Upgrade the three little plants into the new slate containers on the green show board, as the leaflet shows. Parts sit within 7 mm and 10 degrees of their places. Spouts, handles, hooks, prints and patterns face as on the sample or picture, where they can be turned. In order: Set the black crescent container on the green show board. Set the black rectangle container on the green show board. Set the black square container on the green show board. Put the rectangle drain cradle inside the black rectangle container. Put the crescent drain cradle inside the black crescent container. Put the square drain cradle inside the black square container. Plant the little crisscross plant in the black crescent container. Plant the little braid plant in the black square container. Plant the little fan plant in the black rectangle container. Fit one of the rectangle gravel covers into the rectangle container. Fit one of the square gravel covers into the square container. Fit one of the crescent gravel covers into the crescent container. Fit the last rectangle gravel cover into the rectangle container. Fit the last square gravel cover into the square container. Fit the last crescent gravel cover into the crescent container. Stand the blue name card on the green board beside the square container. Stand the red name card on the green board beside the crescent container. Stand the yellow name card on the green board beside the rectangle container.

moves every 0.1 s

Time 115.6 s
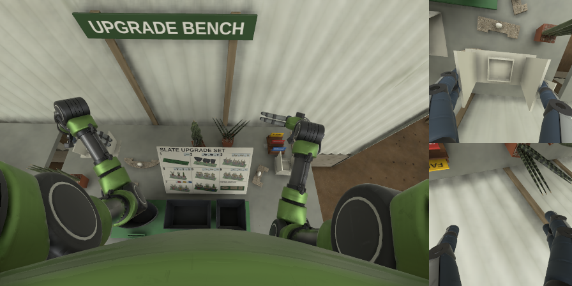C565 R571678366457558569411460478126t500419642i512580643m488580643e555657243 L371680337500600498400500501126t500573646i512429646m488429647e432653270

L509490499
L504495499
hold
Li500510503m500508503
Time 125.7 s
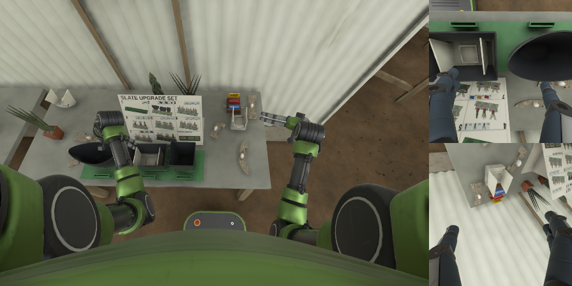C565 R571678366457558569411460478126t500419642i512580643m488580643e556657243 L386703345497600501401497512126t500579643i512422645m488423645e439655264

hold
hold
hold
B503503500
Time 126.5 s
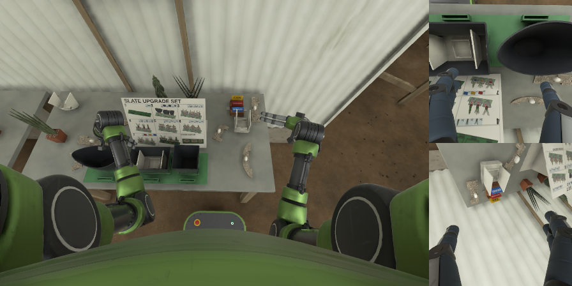C565 R571678367457558569411460478126t500419642i512580643m488580643e556657243 L385702346497600501401496512126t500579643i512422645m488423645e439655264

B528533500
B532538499
B536542499
B539546500
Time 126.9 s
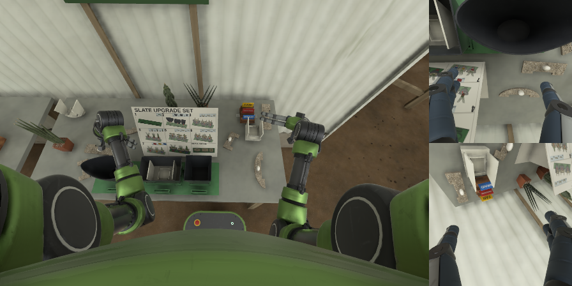C565 R571678367457558569411460478126t500419642i512580643m488580643e555657244 L385703346497600501401497512126t500579643i512422645m488423645e438655264

B542549500
B544552499
B545554499
B546555500
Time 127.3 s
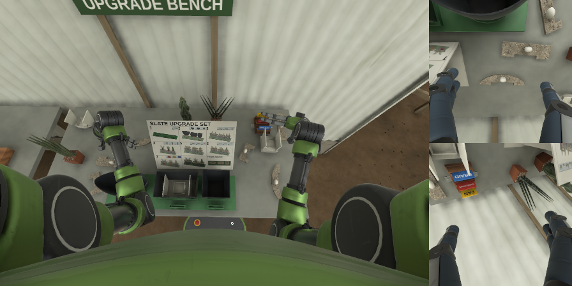C565 R571678366457558569411460478126t500419642i512580643m488580643e555657243 L385703346497600501401497512126t500579643i512422645m488423645e439655264

B547555500
B547554500
B545553499
B543551499
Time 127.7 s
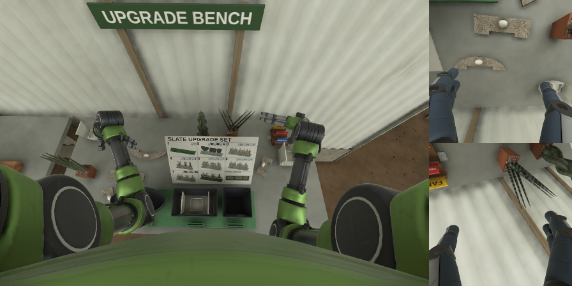C565 R572678366457559569411460478126t500419642i512580643m488580643e559657240 L386703345497600501401497512126t500579643i512422645m488423645e442655261

B541549500
B539546500
B535542500
B531537500
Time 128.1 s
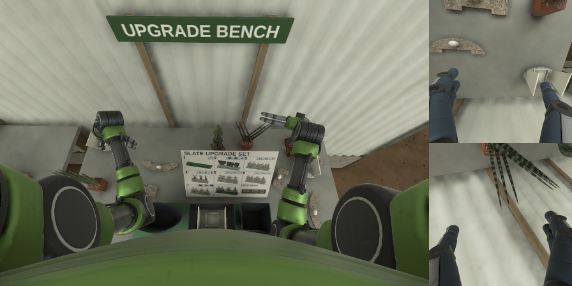C565 R572678366457559569411460478126t500419642i512580643m488580643e556657242 L386703345497600501401497512126t500579643i512422645m488423645e440655263

B527531500
B522526499
B517520499
B512514500
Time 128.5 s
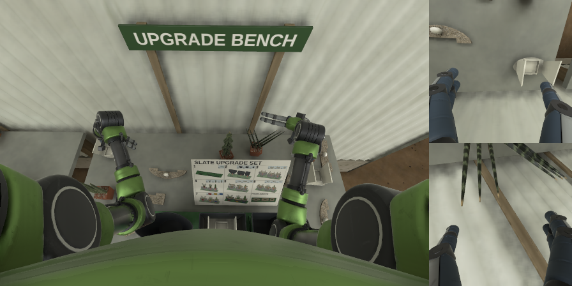C565 R572678365457559569411460478126t500419642i512580643m488580643e557657241 L386703345497600501401497512126t500579643i512422645m488423645e441655262

B507508500
hold
hold
hold
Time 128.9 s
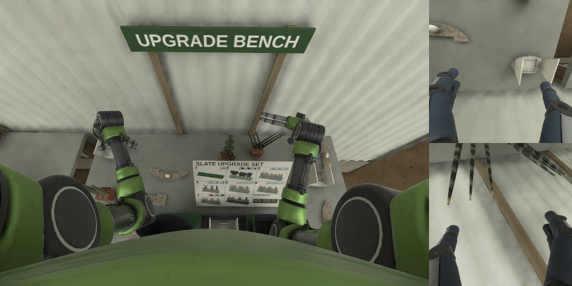C565 R572678366457558569411460478126t500419642i512580643m488580643e556657243 L386703345497600501401497512126t500579643i512422645m488423645e439655263

hold
hold
hold
hold
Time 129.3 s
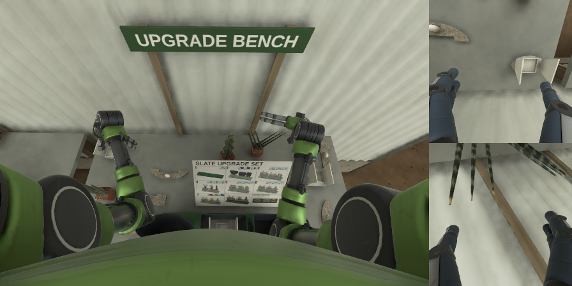C565 R571678366457559569411460478126t500419642i512580643m488580643e556657243 L386703346497600501401497512126t500579643i512422645m488423645e439655263

hold
hold
hold
hold
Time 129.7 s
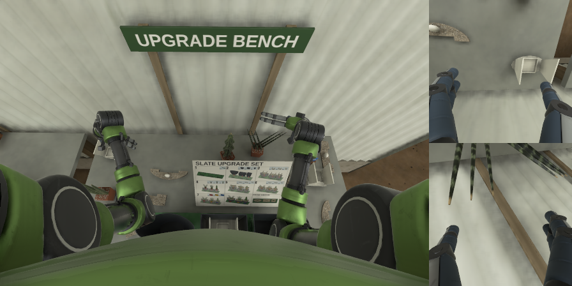C565 R571678366457558569411460478126t500419642i512580643m488580643e555657243 L386703346497600501401497512126t500579643i512422645m488423645e439655264

hold
L497501500t500498502i500503502m500503502
L493502501t500496502i500504502m500504502
L487504502500499500500t500499500i500501500m500501500
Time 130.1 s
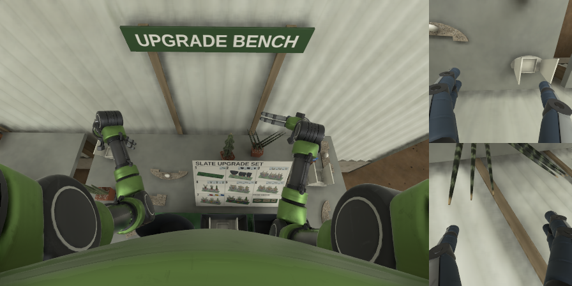C565 R571678366457558569411460478126t500419642i512580643m488580643e555657243 L384703346497600501401497512126t500576645i512425646m488425646e439655264

L480506503500498499500t500494502i500504501m500504501
L470510505499497499500t500498501i500502501m500502501
L460513508499497499500
L451517510499497499500
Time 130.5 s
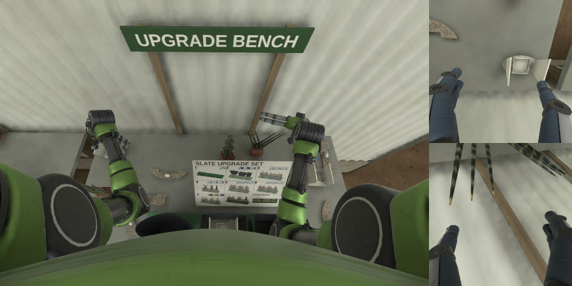C565 R571678366457558569411460478126t500419642i512580643m488580643e555657243 L374707348498600500400498509126t500574646i512427647m488427647e434653269

L446519510500496499500
L450520508500497499500
L460519506501497499500
L476516503
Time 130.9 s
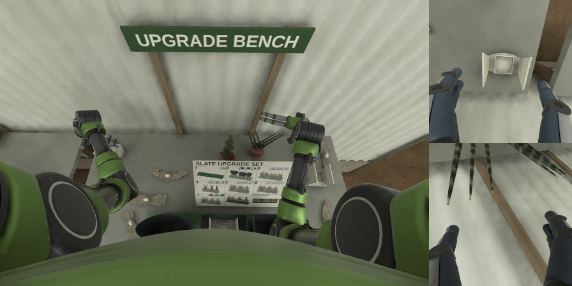C565 R572678366457559569411460478126t500419642i512580643m488580643e556657243 L358714351500600500400500505126t500574646i512427647m488427647e425649279

L489513501
L498508499
hold
hold
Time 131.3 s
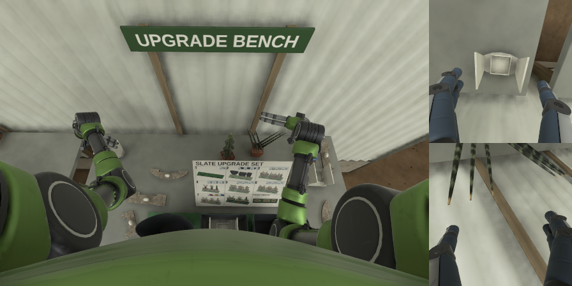C565 R571678366457558569411460478126t500419642i512580643m488580643e556657243 L356717352500600500400500505126t500574646i512427647m488427647e423648281

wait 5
L501498499
hold
hold
hold
L500502499
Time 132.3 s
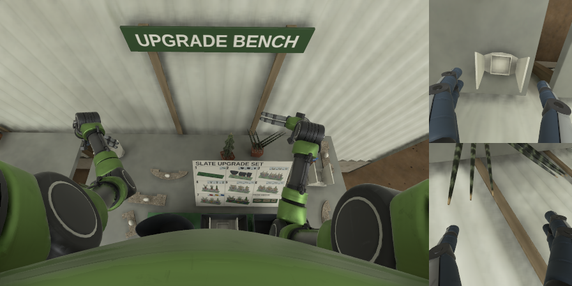C565 R571678366457558569411460478126t500419642i512580643m488580643e556657243 L356717352500600500400500505126t500574646i512427647m488427647e423648280

L500506499
L500512499
L500517499499500500500
L500519499
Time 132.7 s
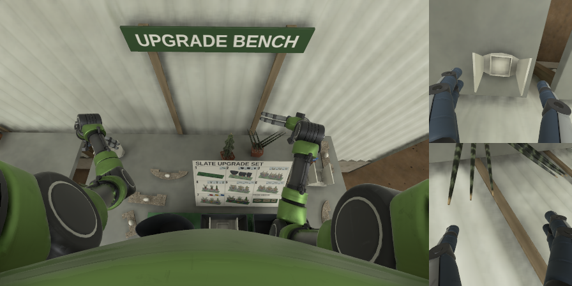C565 R571678366457558569411460478126t500419642i512580643m488580643e556657243 L356721352500600500400500505126t500574646i512427647m488427647e422647281

L501517499
L501514499
L501511499
L500509499
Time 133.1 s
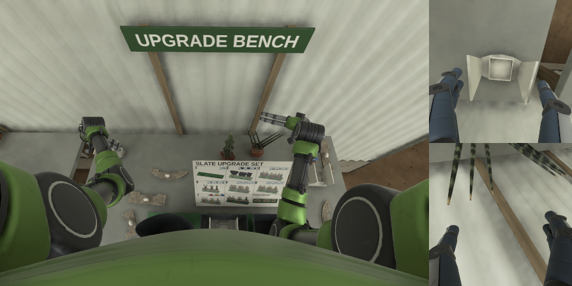C565 R571678366457558569411460478126t500419642i512580643m488580643e556657243 L356726351500600499400500505126t500574646i512427647m488427647e421646283

L500506499
L500503499
L501501499
hold
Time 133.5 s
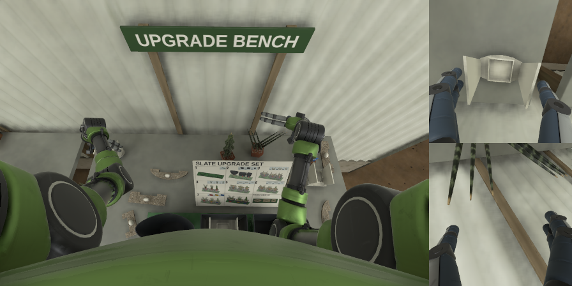C565 R571678366457558569411460478126t500419642i512580643m488580643e556657243 L356728352500600499400500505126t500574646i512427647m488427647e421646283

hold
Lt500497500i500504500m500503500
Lt500496500m500504500
Lt500496500i500504500m500504500
Lt500496499i500504499m500504499
Lt500496499m500503499
Lt500496500i500504500m500504500
Lt500495500i500505500m500505500
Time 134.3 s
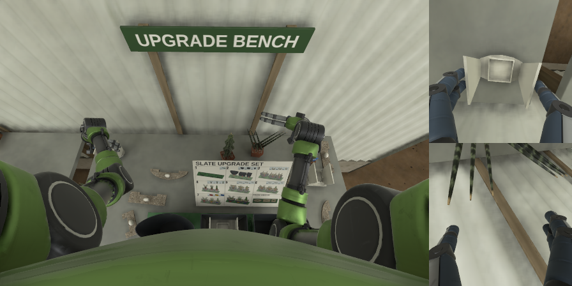C565 R571678366457558569411460478126t500419642i512580643m488580643e556657243 L356728352500600499400500505114t500566645i512435647m488435647e421646283

Lt500495500i500505500m500505500
Lt500495500i500505500m500505500
Lt500498500i500505500m500505500
Lt500498501i500502501m500501501
Lt500493501i500504501m500503501
Lt500489502i500506501m500506501
